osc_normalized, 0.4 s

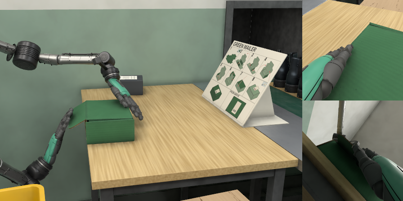R 501 -17 732, 99 11 8, -11 33 94, 27, tips 56 104 74, 27 140 101, 5 152 103, -17 144 98, -40 123 86. L 624 46 790, -36 -26 -89, -78 60 15, 30, tips 56 -104 74, 27 -144 96, 4 -153 102, -18 -144 97, -40 -123 85. Base. Camera 484 -1168 1211, 22 93 -29, 97 -23 0

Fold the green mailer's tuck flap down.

[-0.050, -0.001, 0.378, -0.016, -0.190, -0.003, 0.40, 0.000, 0.000, 0.000, 0.002, 0.036, -0.039, 0.000, 0.000, 0.000, 0.000, 0.000, 0.000, 0.001, 0.002, 0.003, 0.000, 0.000, 0.000, 0.000, 0.000, 0.000, 0.34, 0.000, 0.000, 0.000, 0.005, -0.018, -0.029, 0.000, 0.000, 0.000, 0.000, 0.000, 0.000, 0.000, 0.000, 0.000, 0.000, 0.000, 0.000]
